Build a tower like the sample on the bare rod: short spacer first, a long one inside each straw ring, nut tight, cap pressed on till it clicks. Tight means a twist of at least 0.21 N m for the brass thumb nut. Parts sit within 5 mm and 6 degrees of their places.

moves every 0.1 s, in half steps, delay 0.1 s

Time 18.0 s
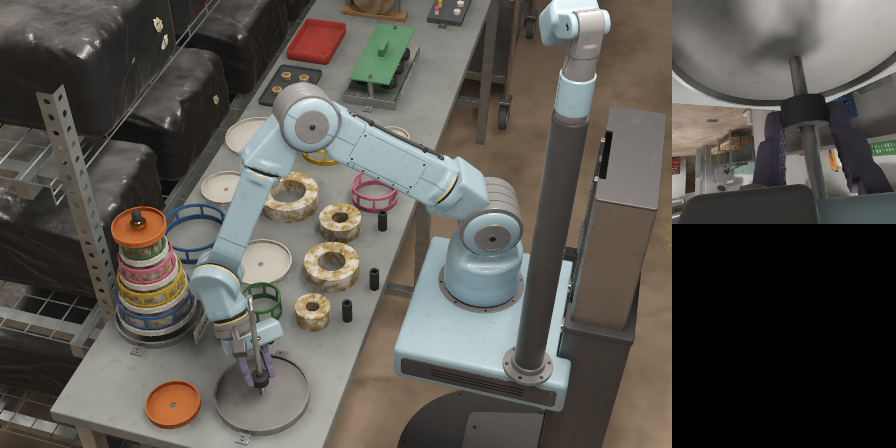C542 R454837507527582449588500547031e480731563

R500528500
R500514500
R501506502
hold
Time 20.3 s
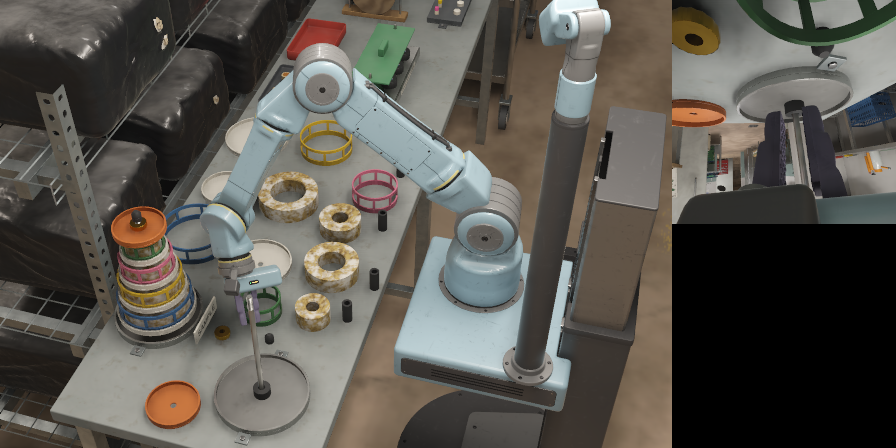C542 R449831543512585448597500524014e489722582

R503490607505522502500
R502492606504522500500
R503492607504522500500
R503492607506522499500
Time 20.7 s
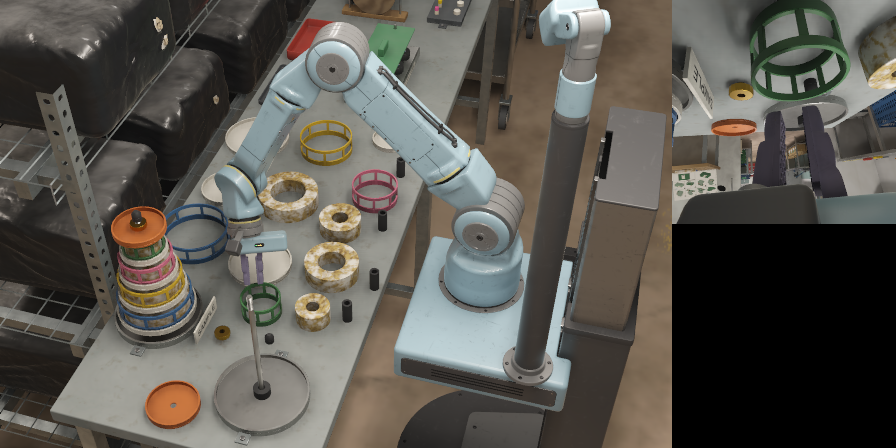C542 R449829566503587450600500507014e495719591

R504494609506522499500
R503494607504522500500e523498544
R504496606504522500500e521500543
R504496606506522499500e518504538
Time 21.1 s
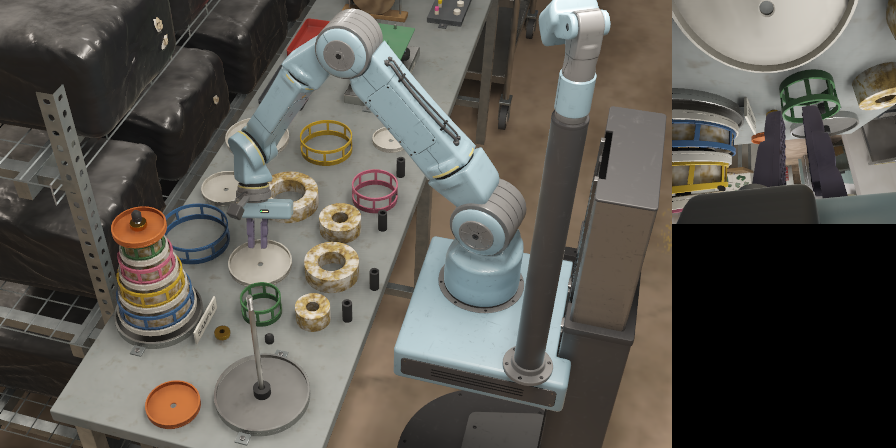C542 R450827590495589454599500490014e501718600

R504498606506522499500e516506535
R506498605504522500500
R507498607504522500500
R507498607505522497500
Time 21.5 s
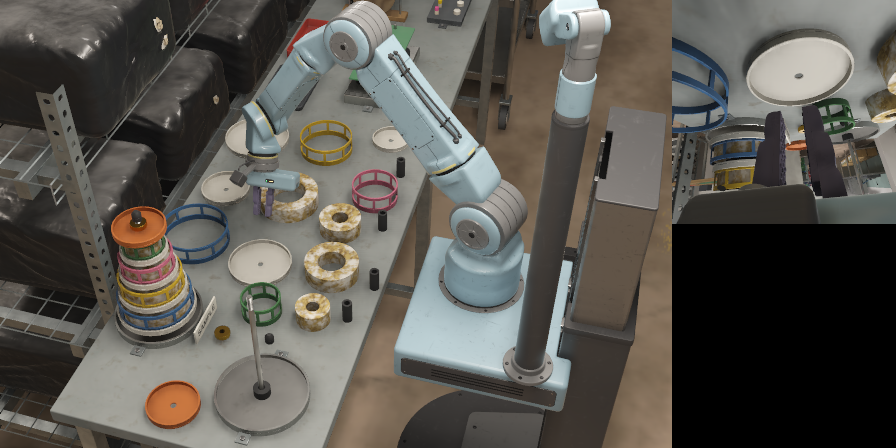C542 R451826614488590459596500473014e504719609

R505500608505522497500
R504502606506522499500
R505502608506524499500
R505502608504524498500
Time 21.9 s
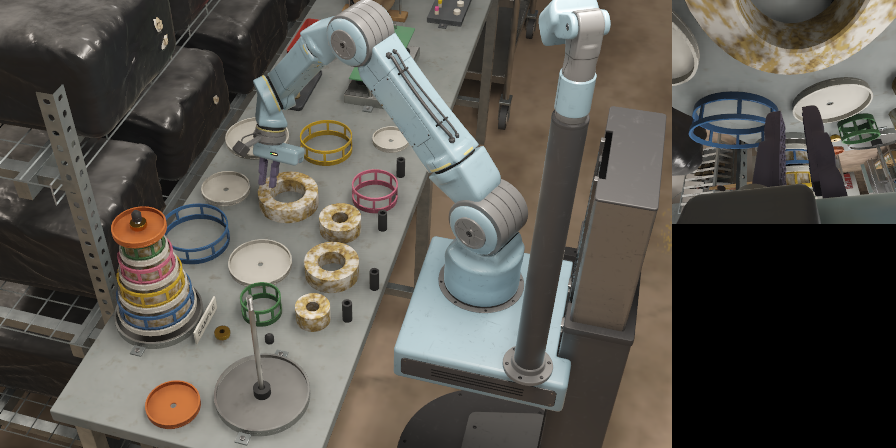C542 R452826638483592465590500457014e505723616

R506504610504522498500
R507504607505522497500
R506506605505522497500
R506510605505522497500
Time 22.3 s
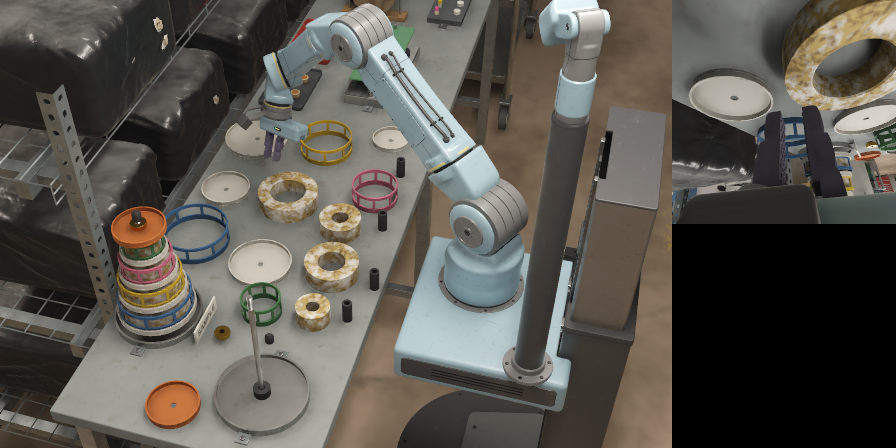C542 R454826662479593471581500442014e505731625

R507514607505522497500
R505514599504520498500
R504516580502516499500
R502514555502510499500
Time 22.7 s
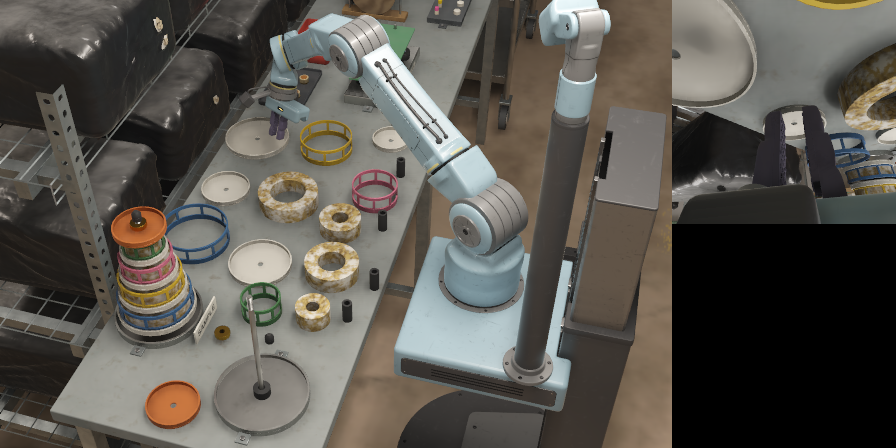C542 R455829685477595477571500429014e505743635

R501508527
R499502507
hold
hold
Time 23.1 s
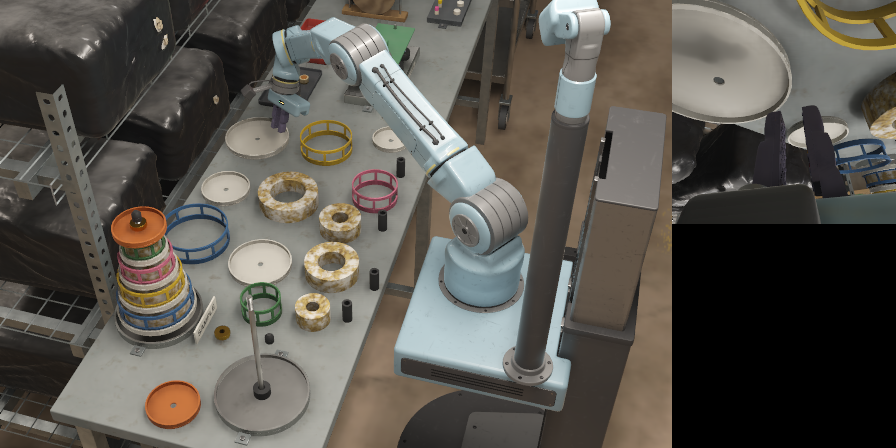C542 R456831693477595479568500426014e505749639

R496524493
R492548489
R492558489
R496552493
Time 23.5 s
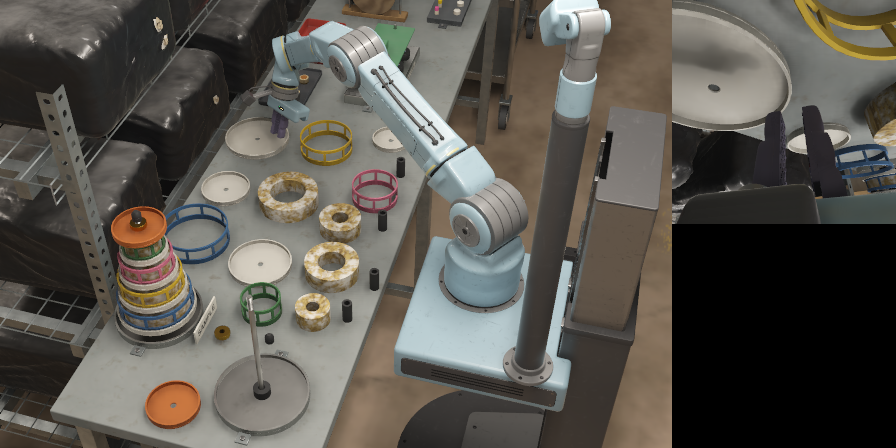C542 R455836692477595479568500426014e503751639

R500540496
R503528496
R504514498
hold
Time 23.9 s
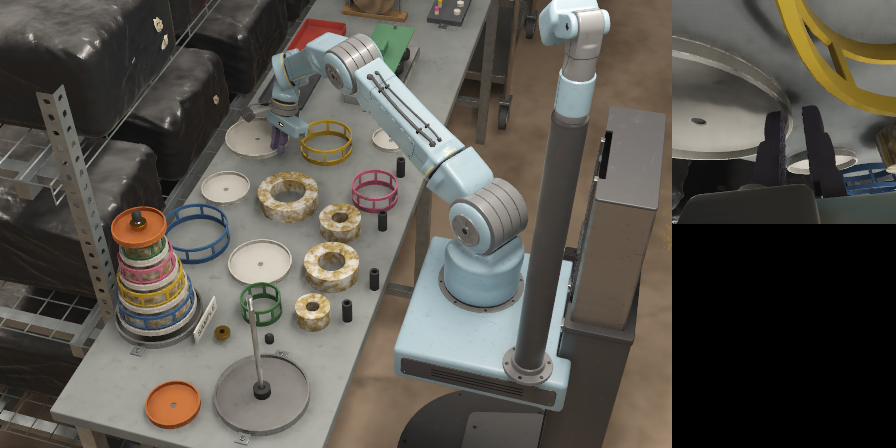C542 R454845690477595479568500427014e502755641

hold
hold
R500500500500500500486
hold
hold
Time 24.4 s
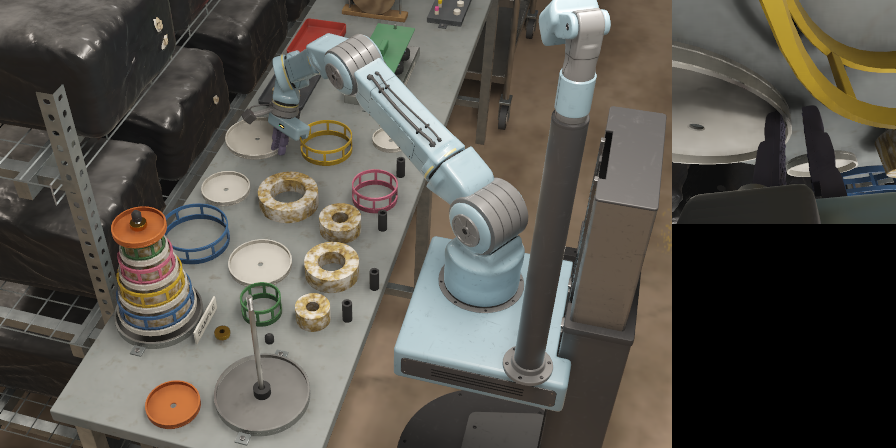C542 R455846690477595479568500426011e502756641

hold
hold
hold
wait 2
R501482486
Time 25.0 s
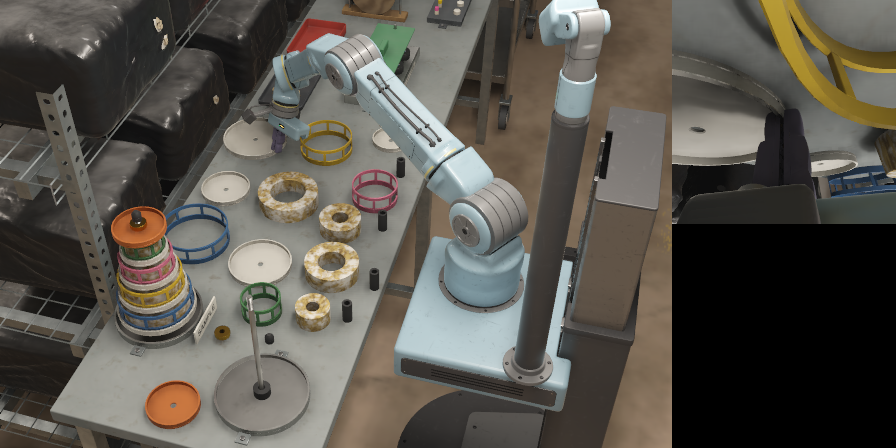C542 R455846690477595479568500427001e502756641

R501462468500498500500
R502444444500486500500
R504440426500472500500
R503436412500462500500
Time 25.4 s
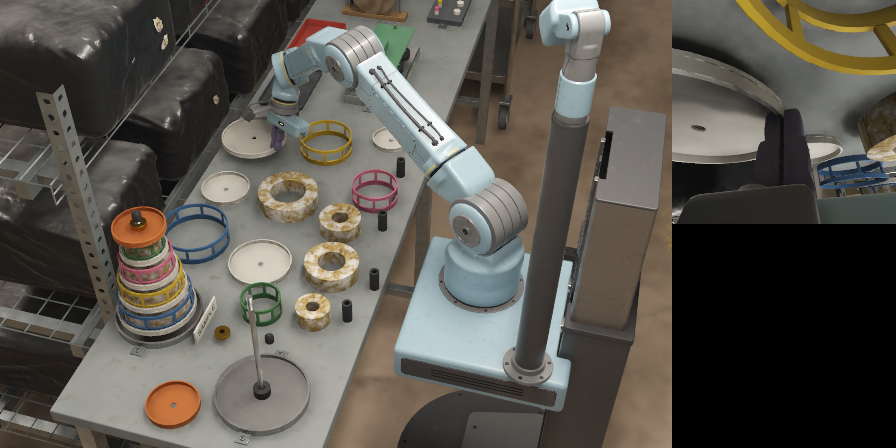C542 R455839683478595478571500429001e503747636

R503436408500460500500e515426451
R505440407500460500500e518430452
R506440404500460500500e518434448
R505442402499460498500
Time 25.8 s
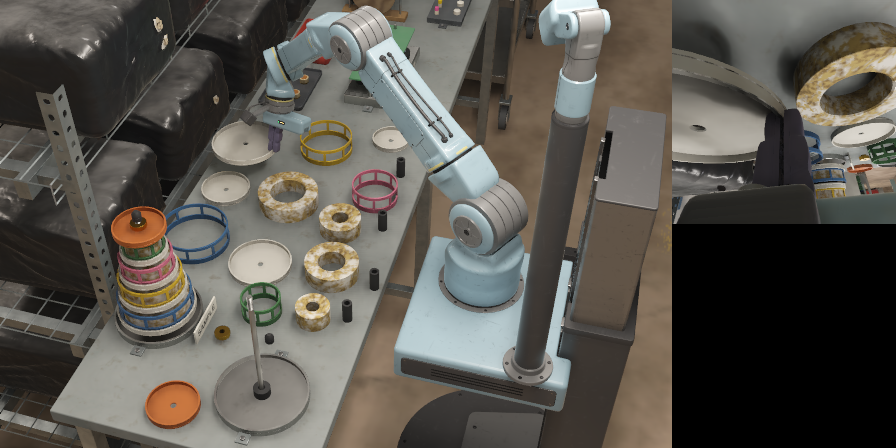C542 R456825664485595473588501453001e506730625

R503444403499462498500
R503444403500462500500
R505446402500460500500
R506446400500460500500
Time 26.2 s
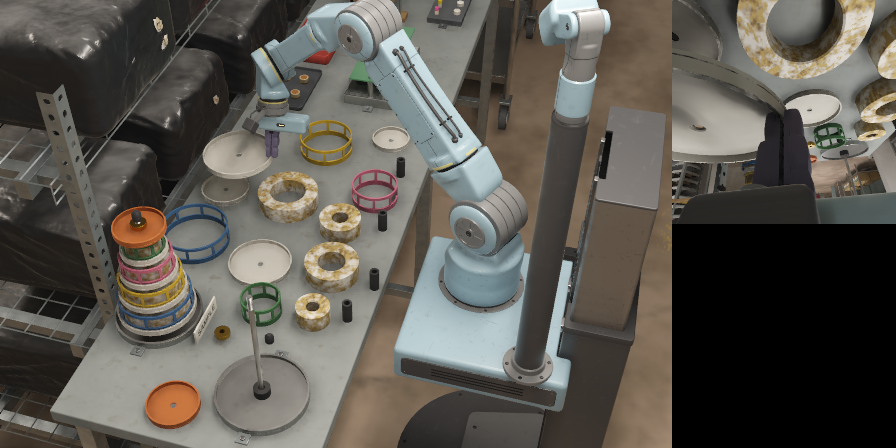C542 R457813642494595470598500480001e509718613

R505448402500460500500
R505448402498460501500
R505452402498462501500
R505452398500462500500
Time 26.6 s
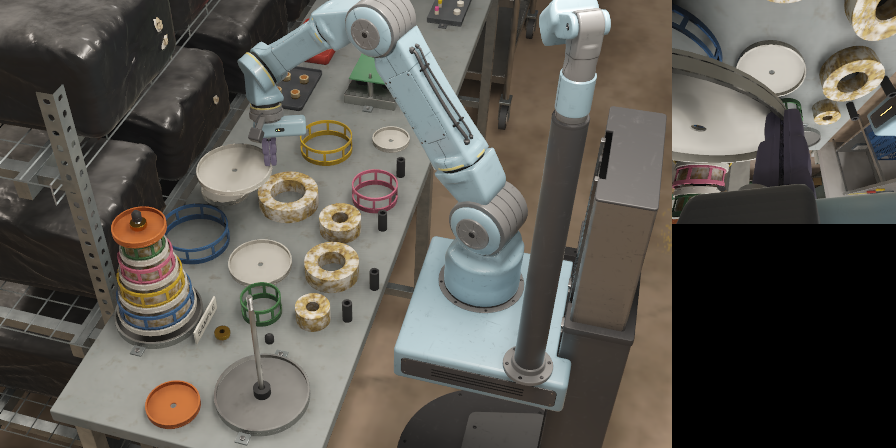C542 R458802621503595469599500510001e514708600

R506454400500462500500
R504456401500462500500
R504458401500462500500
R505460398499460498500
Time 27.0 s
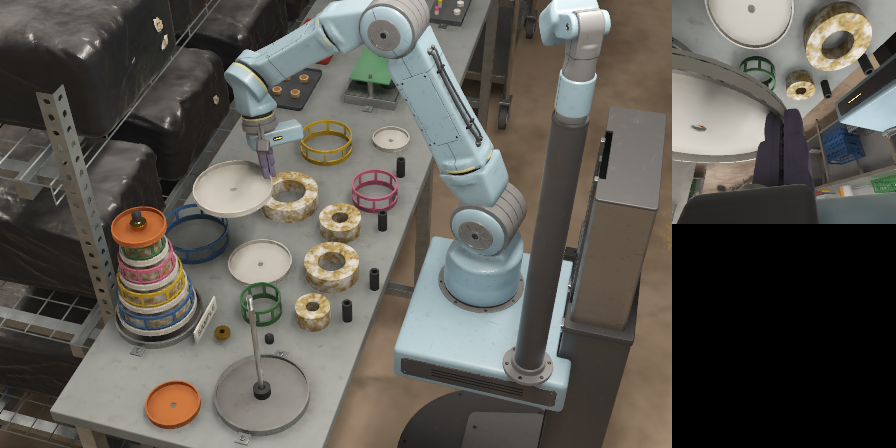C542 R460792599511595472592500539001e519702589

R505460398498460501500
R503464399498462501500
R505466398500462500500
R504470396500462500500
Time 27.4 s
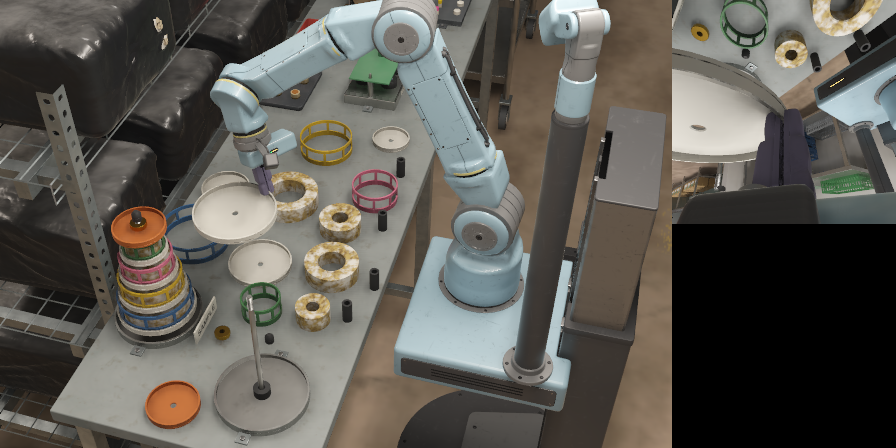C542 R461783576520595476576500564001e523699580

R506472395498462501500
R505476393498462501500
R504482396500464500500
R504492396500464500500
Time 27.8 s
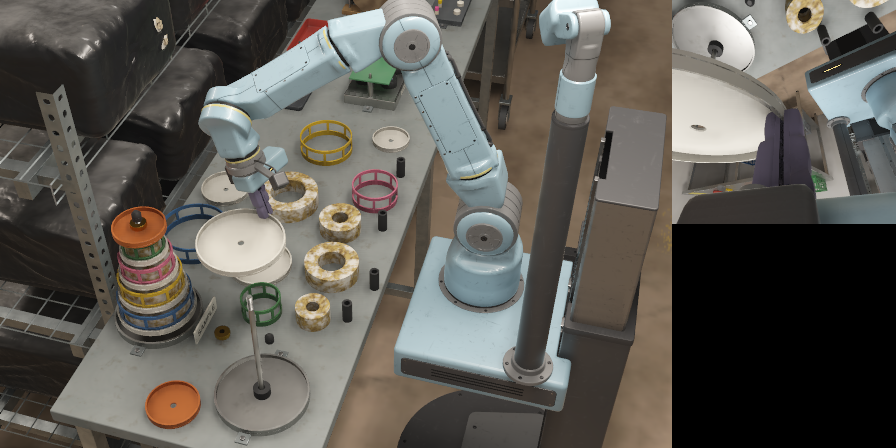C542 R462777553525595483554500584001e523698572

R505500402498466501500
R502508422497474499500e473512483
R501510447499486498500e476510490
R500508475e488506495
